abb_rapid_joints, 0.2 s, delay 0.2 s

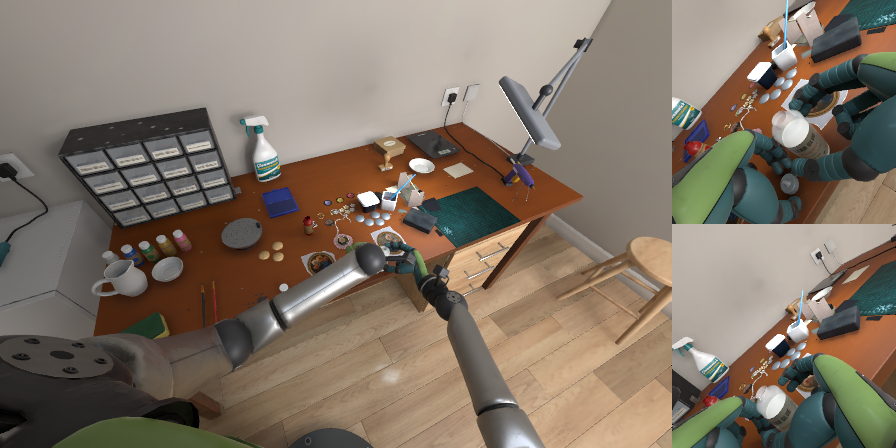R joints 26 2 -32 57 100 -26 -10, 612 98 60, 0 96 -27, 100 0 0, 57, tips 15 11 125, 24 83 126, 6 82 125, -10 40 67, -21 39 60. L joints 23 13 -36 87 -8 -80 61, 572 148 15, -1 0 -100, -90 -44 1, 35, tips 15 -22 124, 23 -72 126, 6 -72 126, -10 -40 66, -21 -39 60. Camera 122 34 702, 62 29 -73, 42 -91 0
T_ROB_R: MoveAbsJ [25.7,2.1,-32.2,57.1,100.2,-25.7,-9.6], vmax, fine, tool0;
T_ROB_R: g_MoveTo 56.8;
T_ROB_R: Set_thumb [15.1,11.0,124.5];
T_ROB_R: Set_index [23.6,83.1,125.7];
T_ROB_R: Set_middle [6.4,82.5,125.4];
T_ROB_R: Set_ring [-9.7,40.1,66.6];
T_ROB_R: Set_little [-21.2,39.3,60.1];
T_ROB_L: MoveAbsJ [22.6,13.3,-35.7,87.5,-8.1,-80.3,60.6], vmax, fine, tool0;
T_ROB_L: g_MoveTo 34.9;
T_ROB_L: Set_thumb [15.0,-22.3,124.4];
T_ROB_L: Set_index [23.4,-72.1,125.6];
T_ROB_L: Set_middle [6.3,-72.3,125.6];
T_ROB_L: Set_ring [-9.7,-40.1,66.2];
T_ROB_L: Set_little [-21.3,-39.0,60.0];

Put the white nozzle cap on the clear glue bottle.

T_ROB_R: g_MoveTo 19.4;
T_ROB_R: Set_thumb [15.1,25.5,124.6];
T_ROB_R: Set_index [23.6,69.1,125.8];
T_ROB_R: Set_middle [6.4,69.0,125.5];
T_ROB_R: Set_little [-21.0,39.3,60.2];
T_ROB_L: MoveAbsJ [22.6,13.3,-35.7,87.5,-8.0,-80.4,60.6], vmax, fine, tool0;
T_ROB_L: g_MoveTo 0.3;
T_ROB_L: Set_thumb [19.1,-61.9,109.1];
T_ROB_L: Set_index [21.3,-49.7,119.1];
T_ROB_L: Set_middle [5.3,-50.4,117.9];
T_ROB_L: Set_ring [-9.7,-40.1,63.7];
T_ROB_L: Set_little [-21.3,-39.0,58.0];
